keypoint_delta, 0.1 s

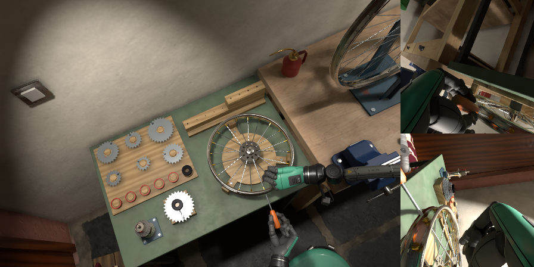R 117 1042 279, -58 65 49, -80 -34 -50, 0, tips 21 44 80, 18 46 124, 6 44 75, -10 40 66, -23 39 60. L 141 1127 145, -28 -15 95, -76 -57 -31, 11, tips 15 -32 124, 24 -58 125, 6 -58 125, -10 -43 56, -22 -41 51. Base. Camera 1181, -10 91 39, 99 11 0

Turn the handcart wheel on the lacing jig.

R495492511525524490523524494t500500500i500501500m500500500r500500501l500500500 L494499492514508505501489497t503480493i498512496m500508496r500500500l500500500 B500500500
